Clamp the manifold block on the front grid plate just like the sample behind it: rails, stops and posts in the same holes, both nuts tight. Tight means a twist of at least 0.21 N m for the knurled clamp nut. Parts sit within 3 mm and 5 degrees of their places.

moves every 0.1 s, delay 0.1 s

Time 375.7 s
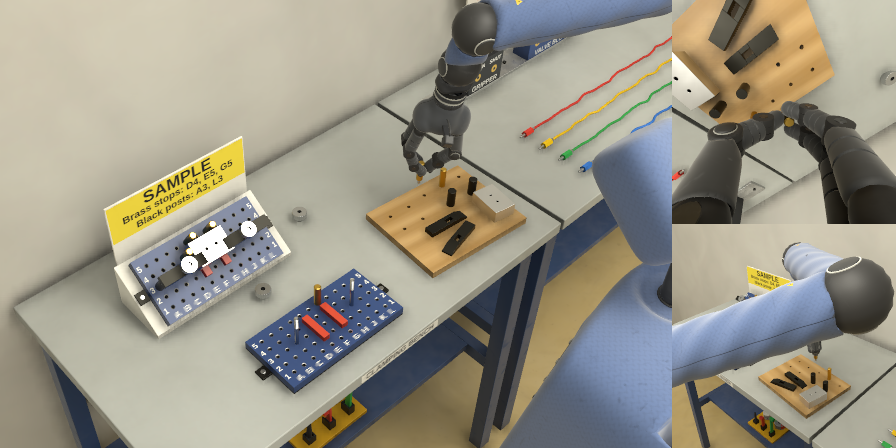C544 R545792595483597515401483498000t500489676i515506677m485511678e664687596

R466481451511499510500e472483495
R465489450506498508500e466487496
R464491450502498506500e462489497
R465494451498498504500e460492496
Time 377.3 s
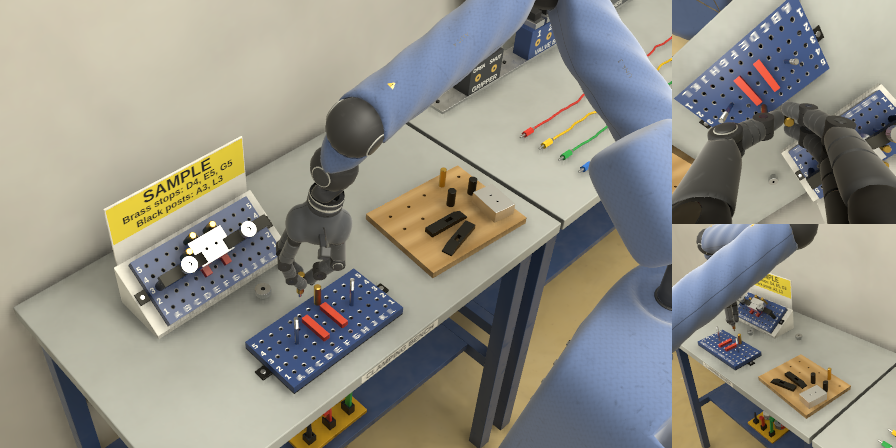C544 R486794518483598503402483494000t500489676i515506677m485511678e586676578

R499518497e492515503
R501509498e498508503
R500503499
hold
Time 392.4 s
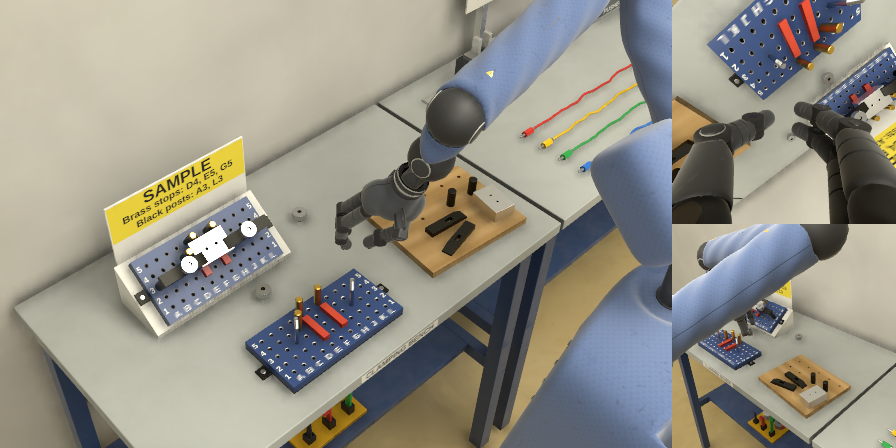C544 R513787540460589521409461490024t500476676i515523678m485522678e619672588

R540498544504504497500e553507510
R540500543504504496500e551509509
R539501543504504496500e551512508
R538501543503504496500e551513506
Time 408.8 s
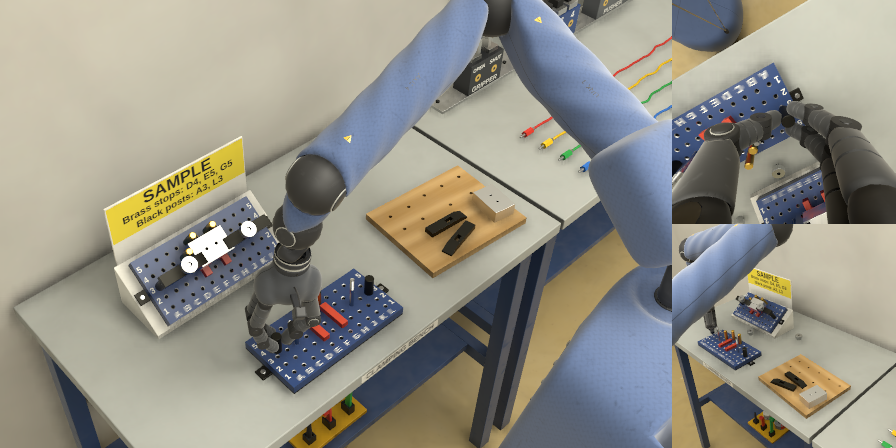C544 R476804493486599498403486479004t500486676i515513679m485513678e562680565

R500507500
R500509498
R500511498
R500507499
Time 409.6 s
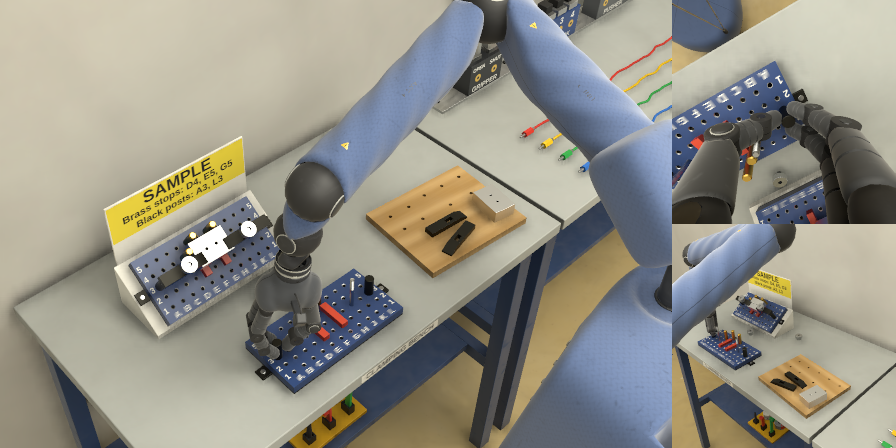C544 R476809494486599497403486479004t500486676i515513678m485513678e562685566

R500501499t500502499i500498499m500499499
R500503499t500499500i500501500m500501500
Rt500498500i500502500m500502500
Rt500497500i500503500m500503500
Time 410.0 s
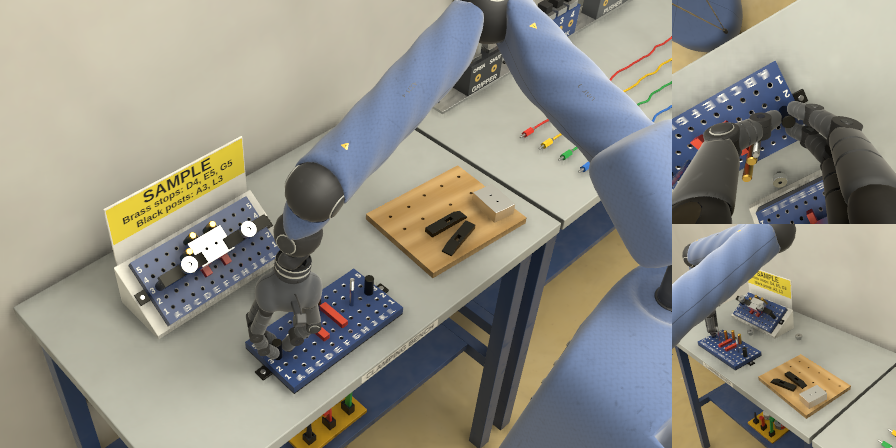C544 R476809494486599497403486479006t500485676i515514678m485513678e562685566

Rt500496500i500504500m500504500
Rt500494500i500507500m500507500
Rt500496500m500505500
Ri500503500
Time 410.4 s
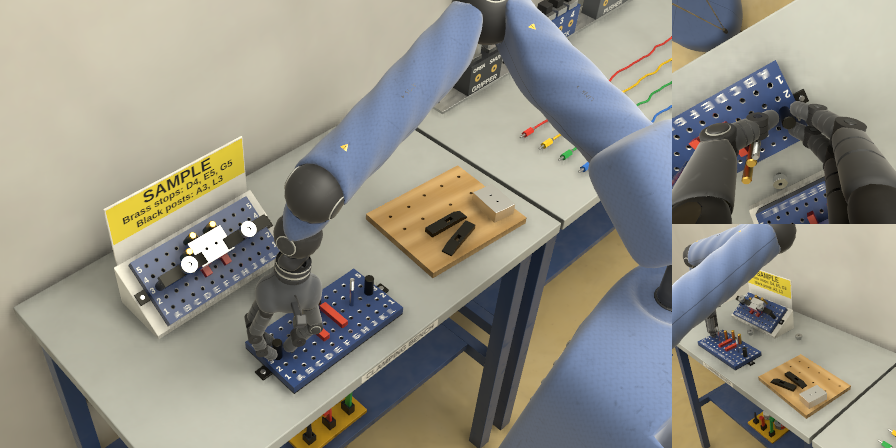C544 R476810494486599497403486479015t500481677i515518678m485518678e561685566

Rt500499500
R499497499i500499500
R499488499e503493499
R500477499e507486498
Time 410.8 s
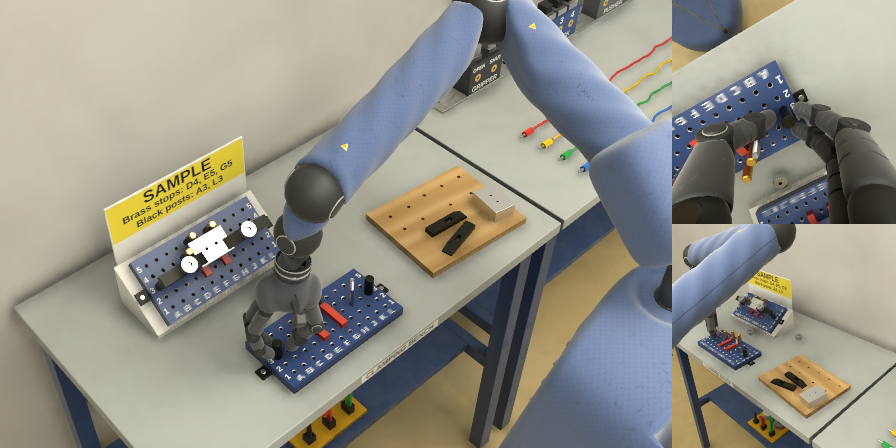C544 R476809494486599497403486479020t500478677i515521678m485521678e561685566

R501466498e510481498
R503461500500500501500e515478499
R515463511502499506500e532476511
R529470525505499511500
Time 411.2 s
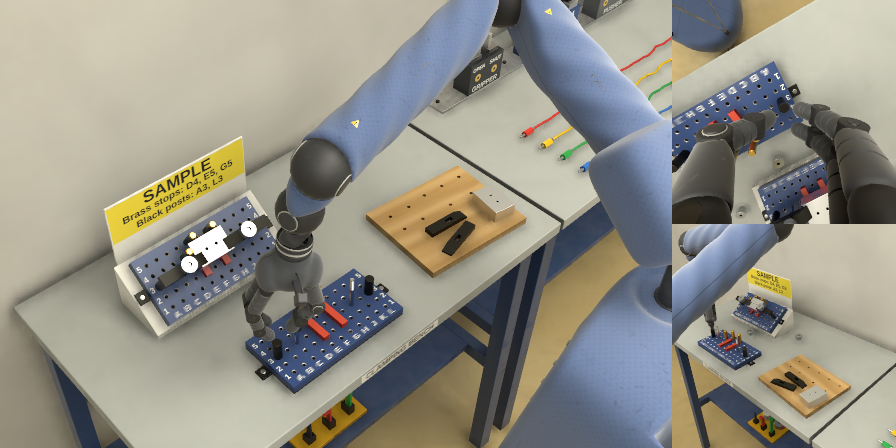C544 R477795495484599497404484479020t500478677i515521678m485521678e566677565

R540479534508499514500
R545488538509498513500t500496500i500504500m500504500e560489528
R545494538510497511500t500487500i500512500m500512500e558492525
R544495538510497508500t500480500i500520500m500520500e555495521
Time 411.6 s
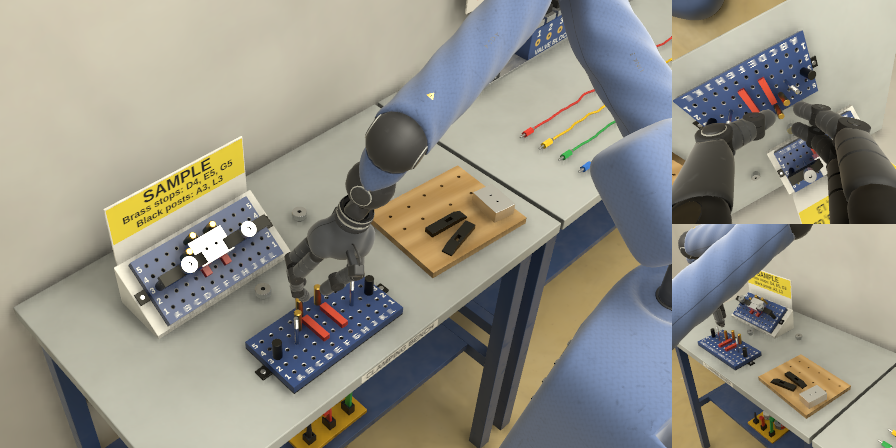C544 R494787510466594507409468474024t500476677i515522678m485523678e589669576

R545497538510498505500t500483500i500518500m500518500e552497519
R544497539509498502500m500511500e552498516
R543498539508497498500t500496500e552500515
R543499539506497494500e552503513
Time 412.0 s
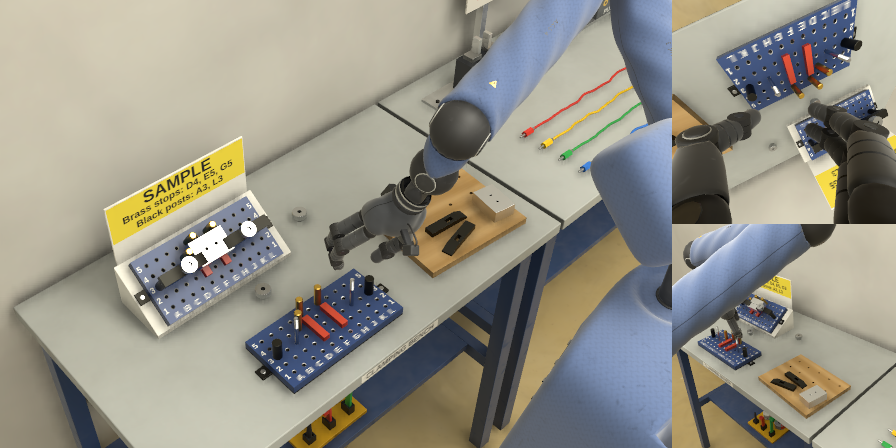C544 R513786527458589518412466465062t500457677i515542678m485542678e613667584

R543498540505497491500e552504511
R543498540504497490500e553505510
R543499539503497490500e553507509
R543500540502497491500e553509506
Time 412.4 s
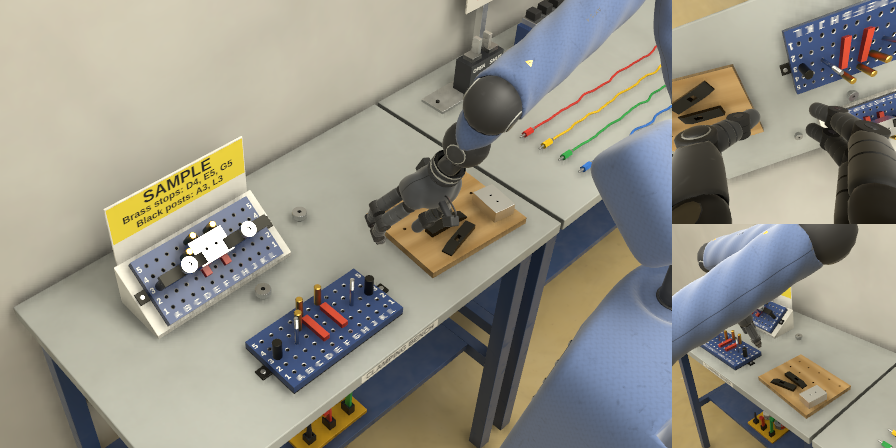C544 R532786545467592521412478459063t500456677i515542678m485542678e636668588

R543500540502497491500
R544500540503497492500
R544501540502497492500e554516503
R544503541500497492500e552518500
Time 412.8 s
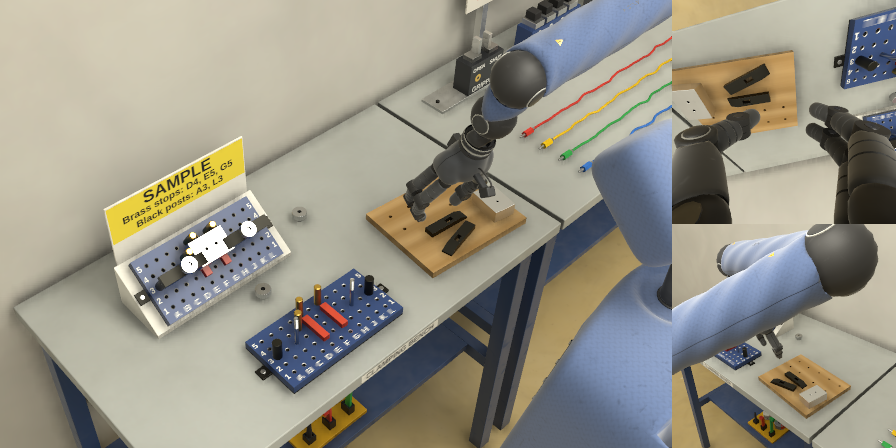C544 R551787562476595522412489454063t500456677i515542678m485542678e659673591

R543504540498497491500e549519499
R543506541495497490500e544521498
R541509540492497489500e537516497
R539514539490498489500e526505494
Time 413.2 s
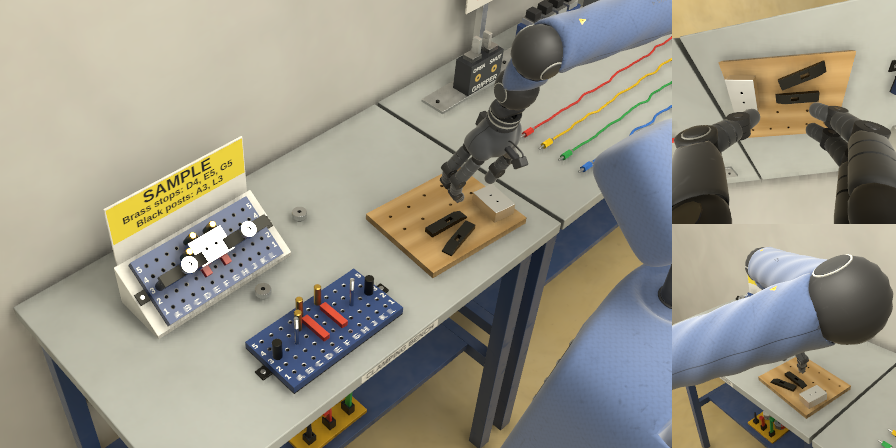C544 R570789580487598516414497449063t500456677i515542678m485542678e681681590

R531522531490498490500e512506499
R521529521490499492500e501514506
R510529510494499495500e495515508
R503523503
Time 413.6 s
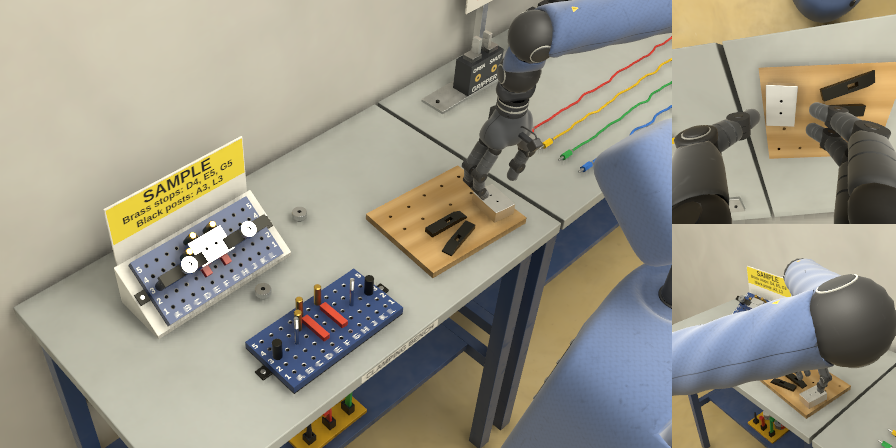C544 R583800591499600500415499447063t500456677i515542678m485542678e688685590

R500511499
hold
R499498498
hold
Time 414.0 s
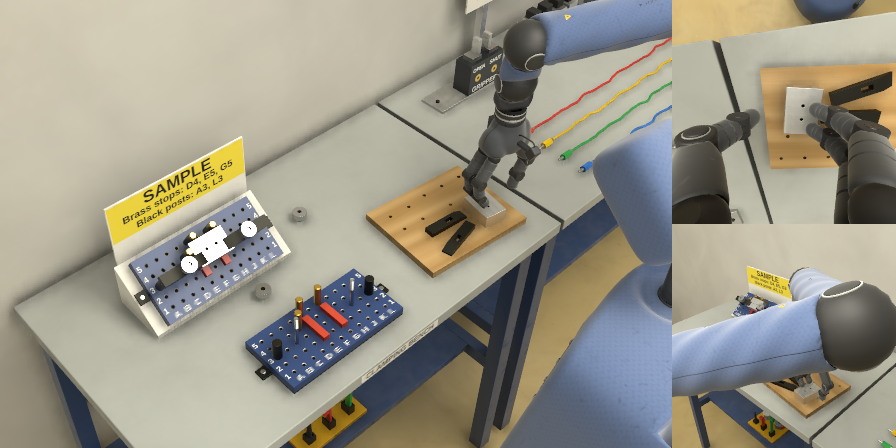C544 R583805592500600500415500447063t500456677i515542678m485542678e687688591

hold
R500495499500494500500
R499491498500486500500
R498491497500475500500e500495498
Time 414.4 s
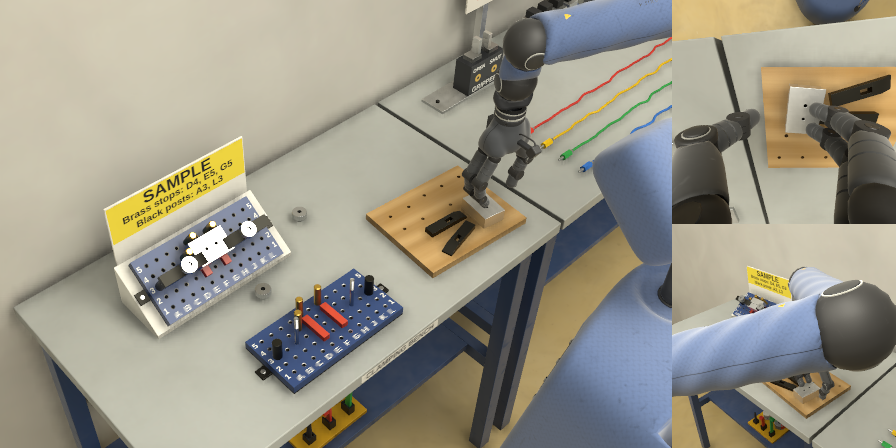C544 R583804592500600500419500442063t500456677i515542678m485542678e687687591

R497494496500466500500e497494498
R496496496500462500500e497496499
R497497496501461500500e497497499
R497498496501460500500e497497500
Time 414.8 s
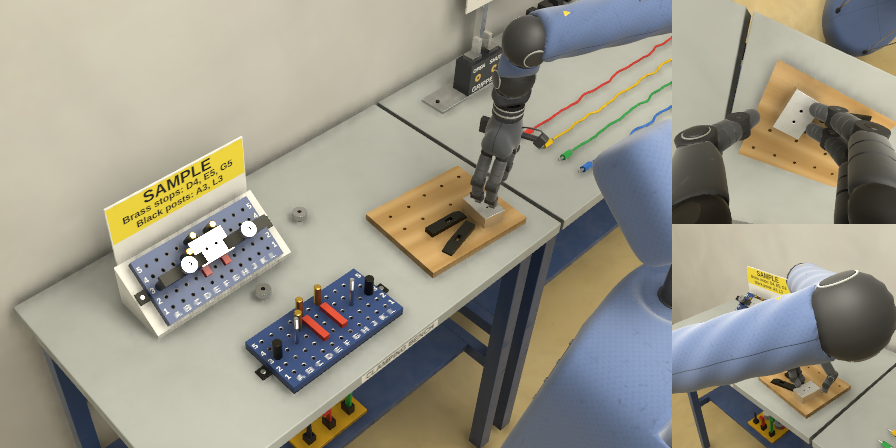C544 R582802591500600500456500410063t500456677i515543678m485542678e685685591

R497498496500460500500e497498500
R496498496500460500500e497498500
R496498496500461500500e497498500
R497498496500461500500e498497500
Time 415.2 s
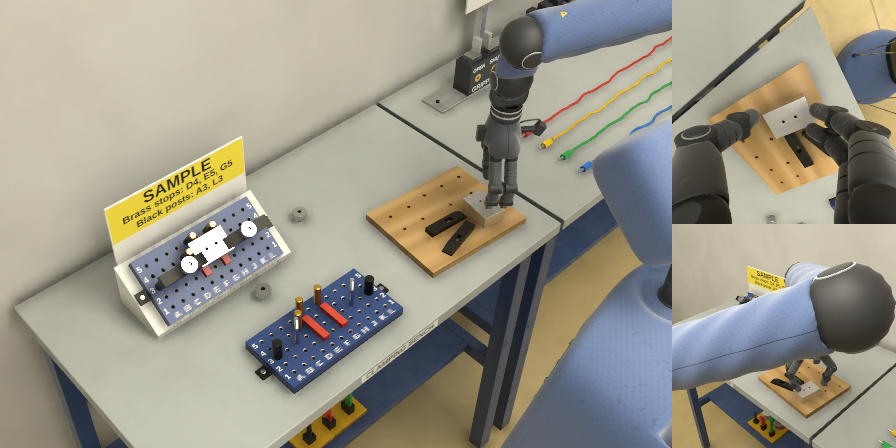C544 R580802590500600500514500401063t500456677i515543678m485542678e684682590

R497499496500460500500e498498500
R497499496500460500500e498499500
R497499496501460500500e498499500
R497499497501460501500e498497499
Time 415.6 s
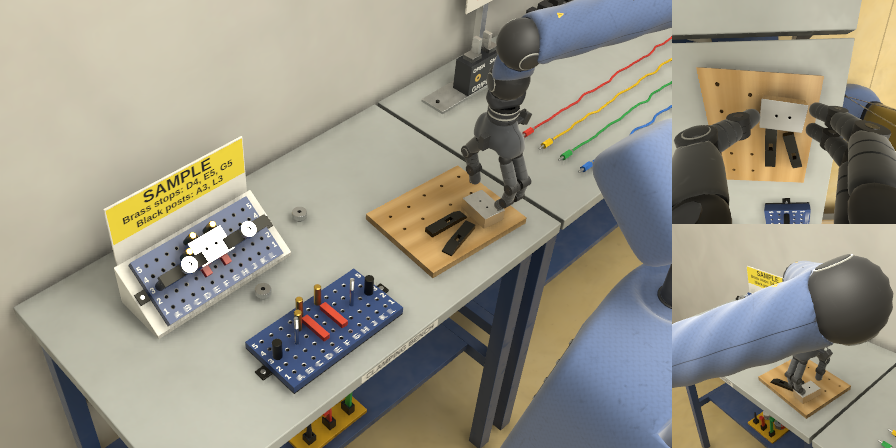C544 R579802589500600500567500426063t500456677i515542678m485542678e682680590

R496499497500461501500
R496499496500460500500
R497501496500460500500e496498500
R497502497500460500500e500509504
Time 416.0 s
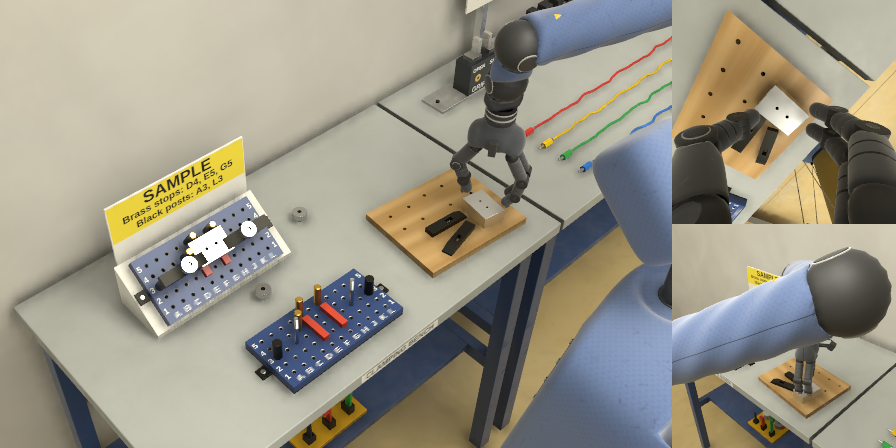C544 R578803588500600500597500476063t500456677i515542678m485542678e680679590

R498502497500461500500
R499503498500462500500
R499503498501465500500
R499503497501473501500
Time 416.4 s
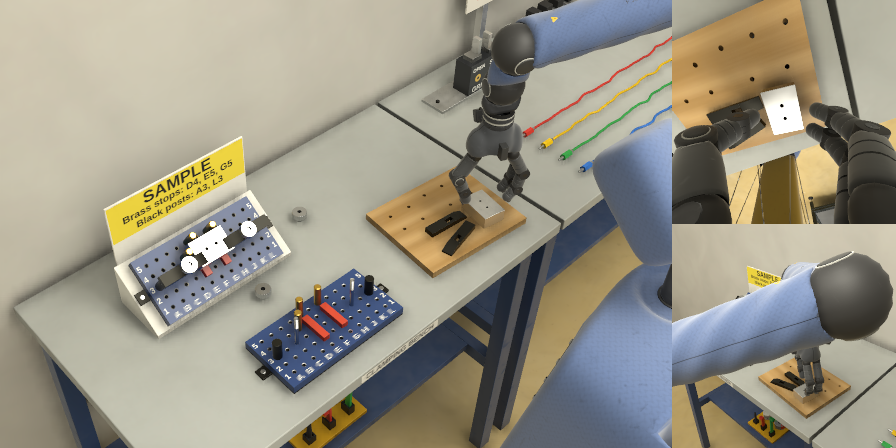C544 R577804587500600500595500533063t500456677i515543678m485542678e679680591

R499502498500482500500
R500500499500491500500
hold
hold
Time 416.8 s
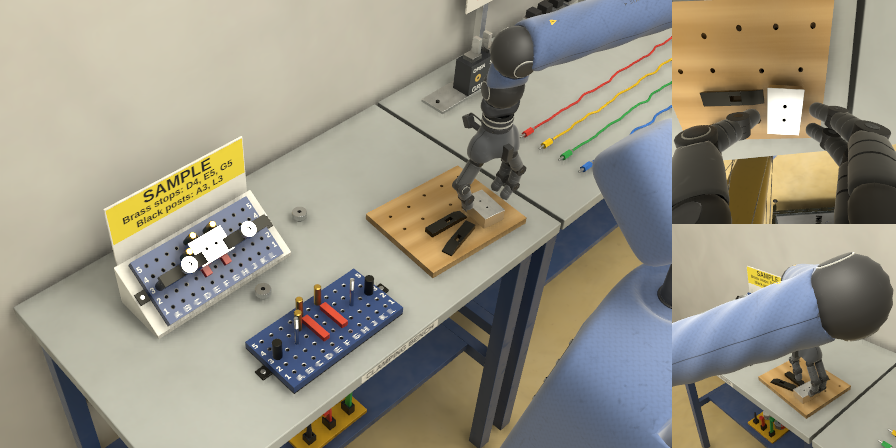C544 R577805587500600500584500554063t500456677i515543678m485542678e678681591

hold
hold
R500505499
R500513499
R500516499
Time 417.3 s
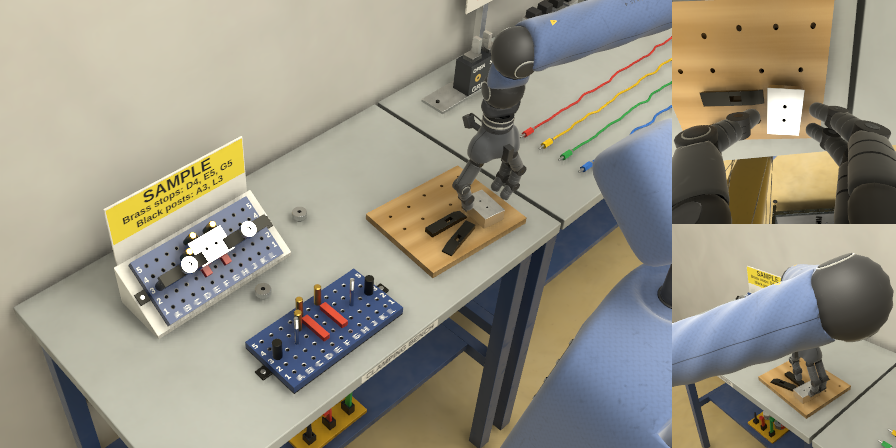C544 R577806587500600500584500554063t500456677i515542678m485542678e678682591

R500514499t500504500i500496500m500496500
R499508498t500505500i500495500m500495500
Rt500505500i500495500m500495500
R500501498t500505500i500495500m500495500
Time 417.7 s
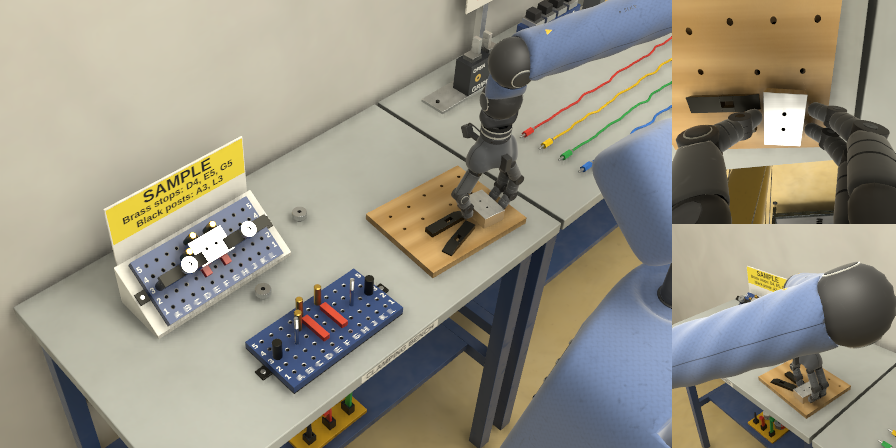C544 R577812587500600500584500554057t500460676i515540678m485540678e677685593

Rt500505500i500495500m500495500
Rt500505500i500495500m500495500
Rt500502499i500497499m500497499
Rt500510498i500492498m500492498
Rt500517495i500487496m500486496
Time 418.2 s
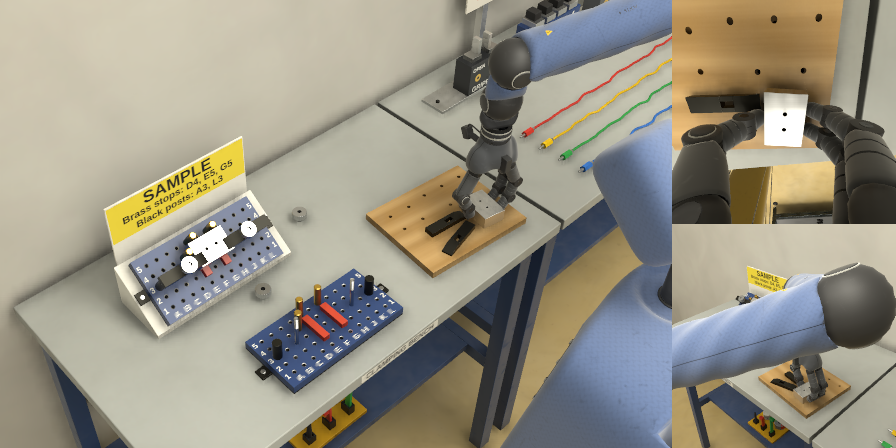C544 R577812587500600500584500554048t500465676i515535678m485535678e677685593

Rt500520494i500485496m500484496
R500495498t500520494i500484496
R500490498
R500480499e505491495
R499470498501501501500e508487492
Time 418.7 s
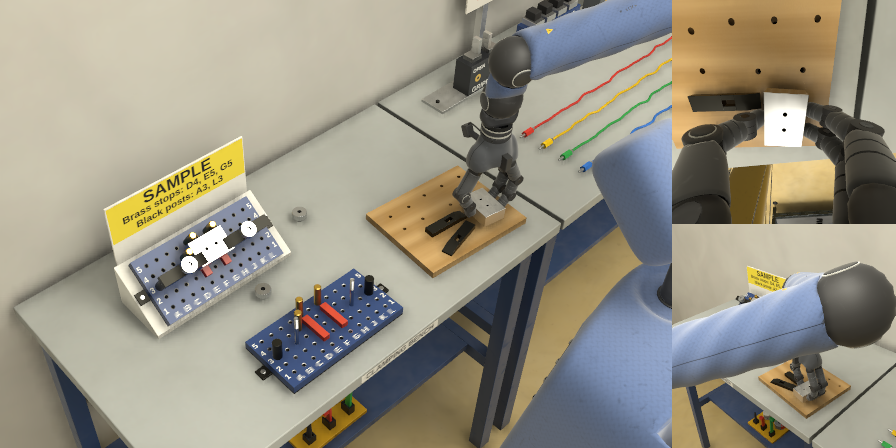C544 R577810587500600500584500554046t500466676i515535678m485535678e677685593

R493459491506504504500e512483489
R486455483512508508500e511481488
R474461473514512512500e497480490
R464472464512516514500e481480495
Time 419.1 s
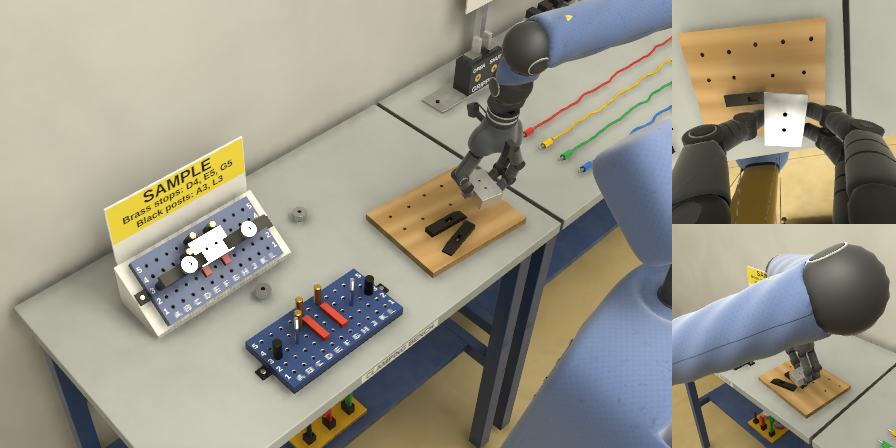C544 R573794583492599512589502546046t500466676i515535678m485535678e681677588

R457481459507519515500e468482498
R455487459502520515500e462485499
R455492459498521514500e457488500
R455494458494522513500e454490500
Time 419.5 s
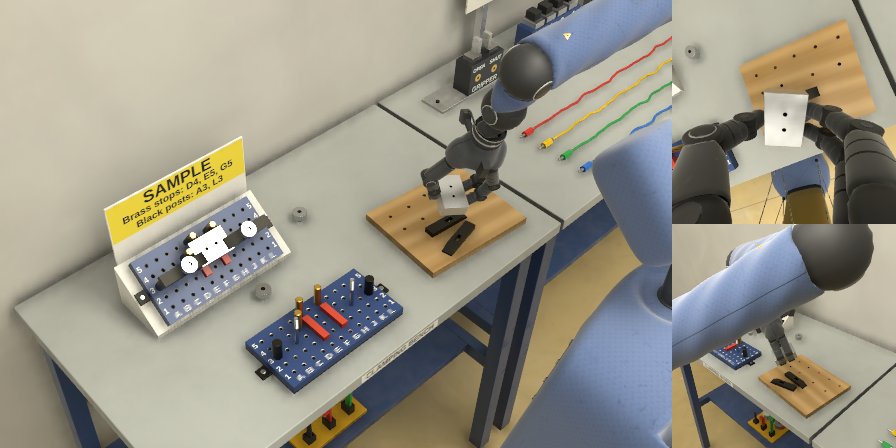C544 R554787567477594526596518520046t500466676i515535678m485535678e667667586

R455495458492522513500e454492499
R455496458490522513500e453495497
R455498458489522512500e452497497
R454498458488523510500e450499496
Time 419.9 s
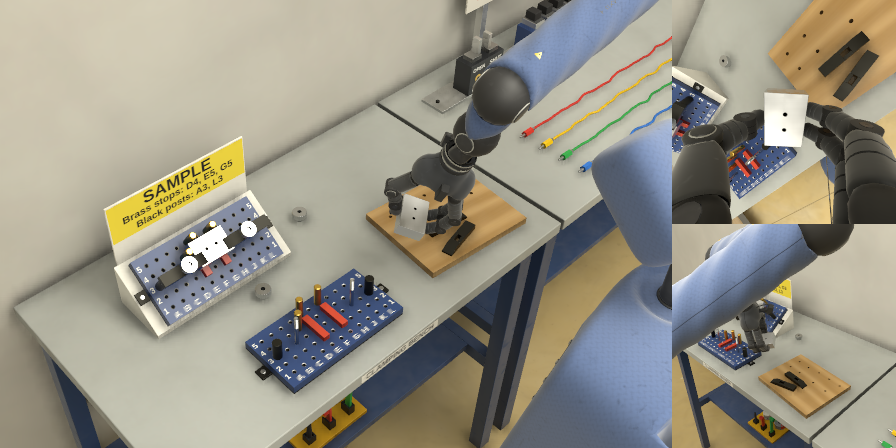C544 R535786550469592524592536485046t500466676i515535678m485535678e644661585

R454499459486522506500e449500493
R454499459485521502500e449502492
R453499459485520497500e443502488
R453501460485519491500e438505484
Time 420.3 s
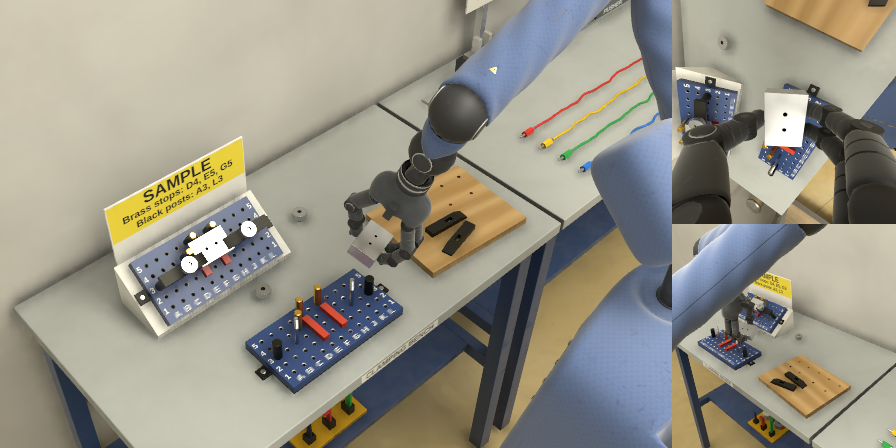C544 R515786533470594517579535450046t500466676i515535678m485535678e620659580

R453501462486516485500e433506478
R457505464488513482500e431510475
R468512473492509485500
R482519484496506490500
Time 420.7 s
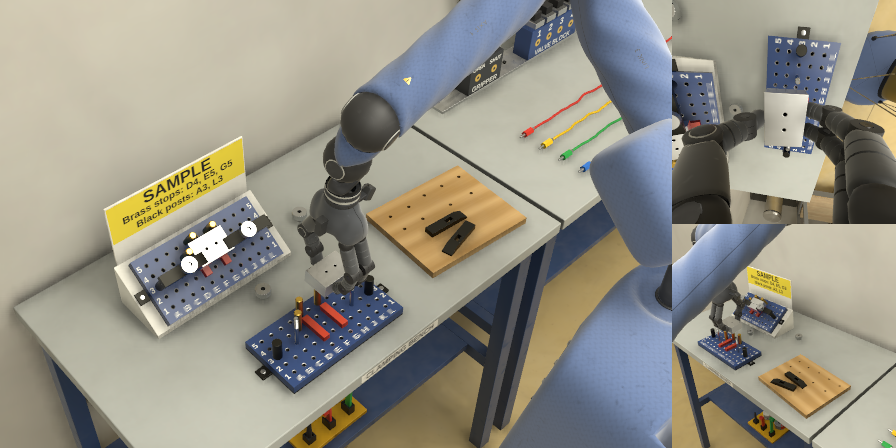C544 R496789517494600503570507428046t500466676i515535678m485535678e590661571

R494520493
R499516497
R501508499
hold
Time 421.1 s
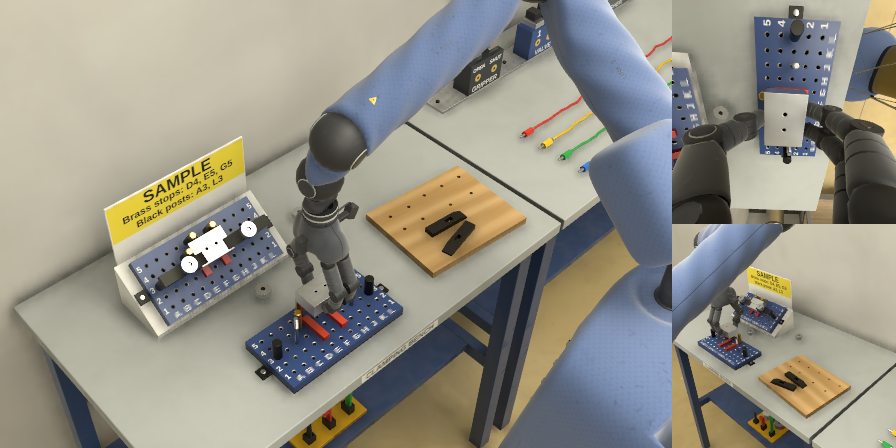C544 R494797515500600501567501426046t500466676i515535678m485535678e579667568

hold
hold
hold
hold
R501499499
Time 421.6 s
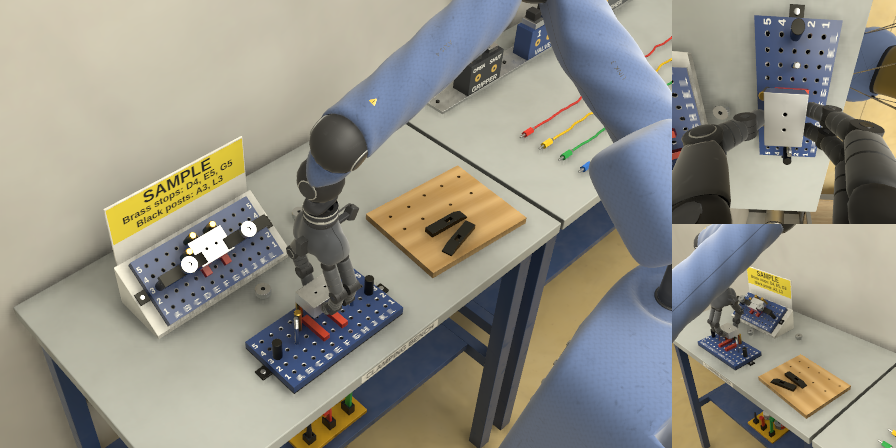C544 R494797515499600501567501426046t500466676i515535678m485535678e578668569

hold
hold
hold
R500500498500500499500
R500503498
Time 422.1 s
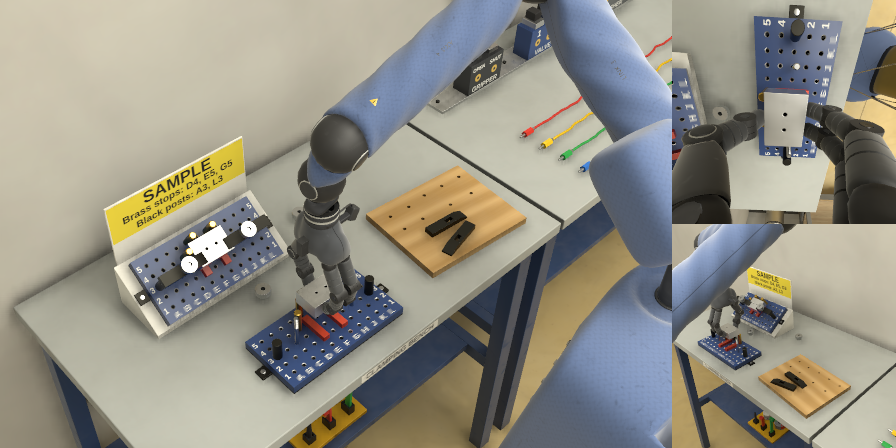C544 R494798515500600501567501426046t500466676i515535678m485535678e579668569

R500506499
R500508499
R500512499
R499516498e494511503
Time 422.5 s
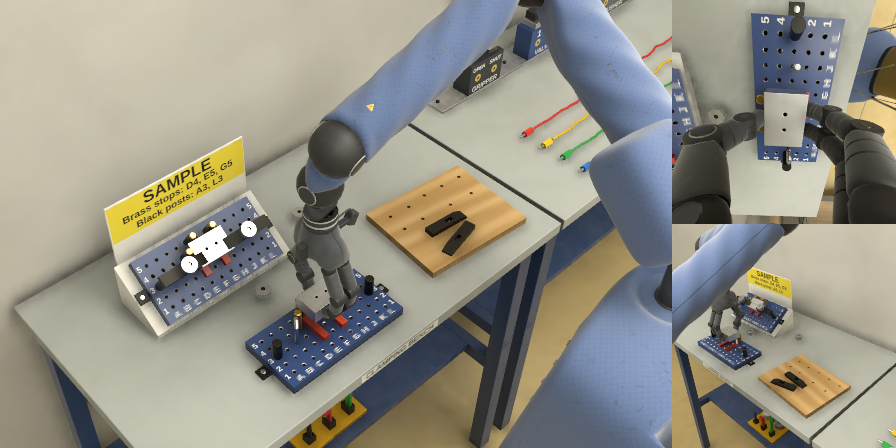C544 R494801515500600501567500426046t500466676i515535678m485535678e577670569

R499517498e493511502
R499514498e494511503
R499507499e497507503
Re500503502
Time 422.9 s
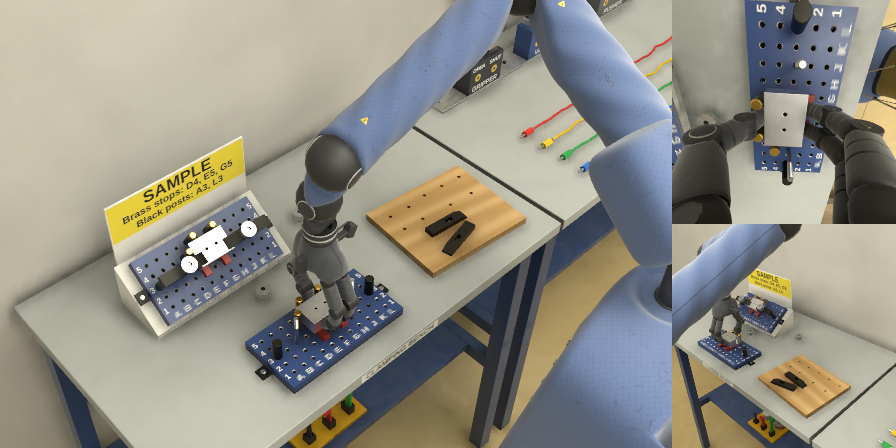C544 R494809515500600501567500426046t500466676i515535678m485535678e574674570

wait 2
R500499499t500515496i500488497m500488497
Rt500505499i500496499m500496499
R500498499t500499500i500501500m500501500
Rt500498500i500502500m500502500
Rt500497500i500503500m500503500
Rt500497500i500503500m500503500
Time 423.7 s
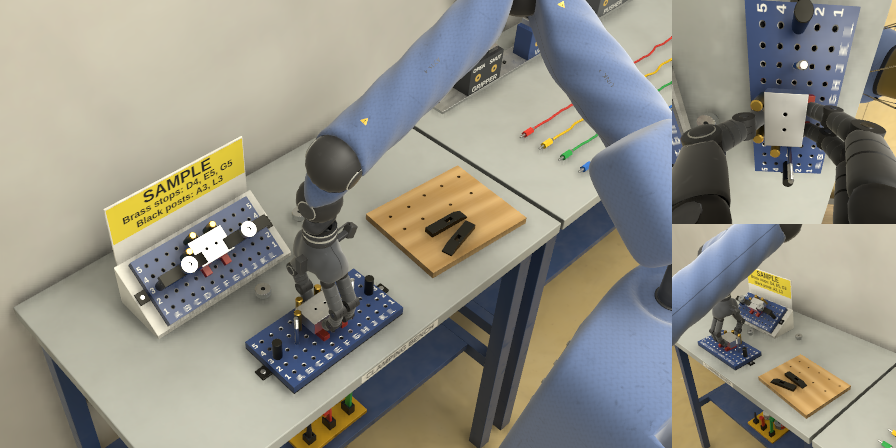C544 R494809515500600501567501426051t500464676i515537678m485537678e574674570

hold
Rt500497500i500501500m500501500
R500498499
R500491499
R500484498
R500482498
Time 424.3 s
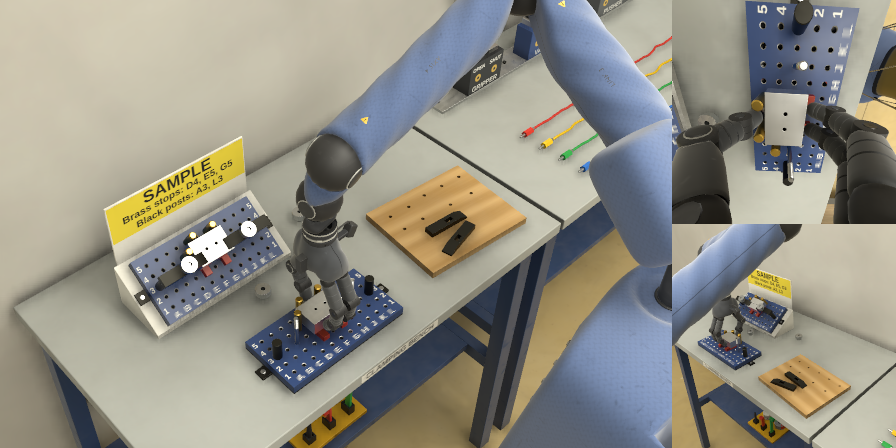C544 R494807515500600501567500426057t500460676i515539678m485539678e575674570

R500484498
R499489498
hold
R500499499
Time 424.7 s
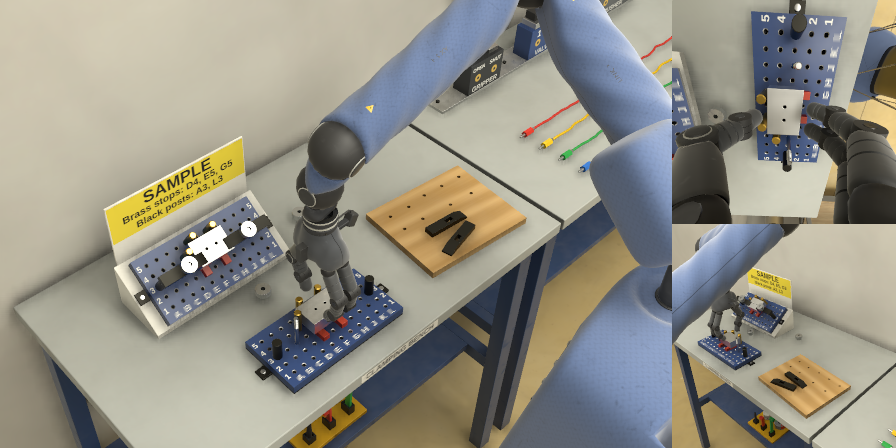C544 R494801515500600501567501426057t500460676i515539678m485539678e577670569

hold
Rt500499500i500501500m500501500
Rt500492503i500508502m500508502
Rt500475505i500521504m500524504
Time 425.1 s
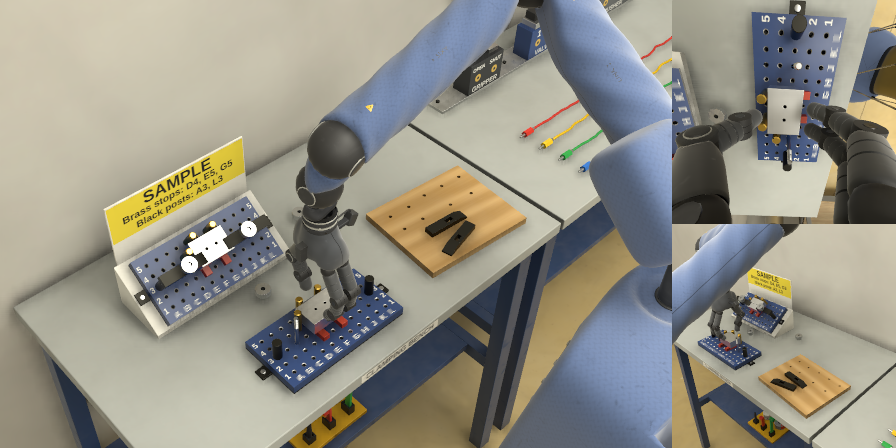C544 R494801515500600501567500426058t500459676i515540678m485540678e577670569

Rt500460503i500537503m500534503
Rt500459498i500538499m500541498
Rt500474496
Rt500487496i500516496m500516496
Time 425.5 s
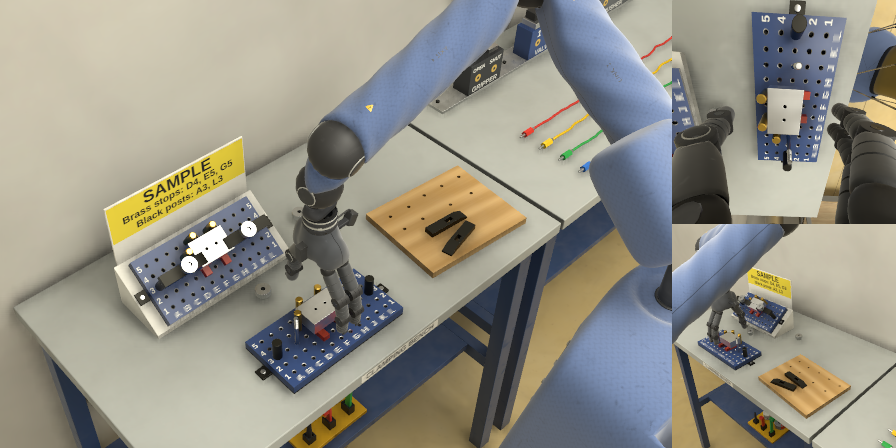C544 R494801515500600501567500426142t500415679i515579681m485581681e577670569

hold
hold
R504492501501499505500t500503500i500497500m500496500e514494505
R511486505503499511500t500512500i500488500m500488500
